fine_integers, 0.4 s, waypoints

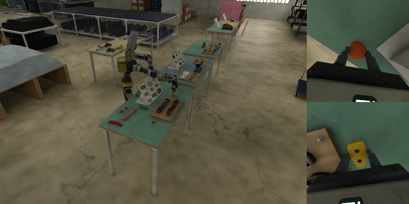R 549 -416 58, 0 0 -100, 64 76 0, 52. L 320 -66 67, 0 0 -100, -21 -98 0, 49. Base. Camera -251 -2461 1313, 21 81 -54, 97 -24 1
54904,-41614,5761,10768,29465,-26,5163,32033,-6639,6703,31224,-3284,21,4860,0,0,0

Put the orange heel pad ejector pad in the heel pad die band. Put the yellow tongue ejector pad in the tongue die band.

47784,-49581,8825,16493,26738,12,4576,31984,-6614,9677,31249,-3273,-7,4266,-7,-1,-3
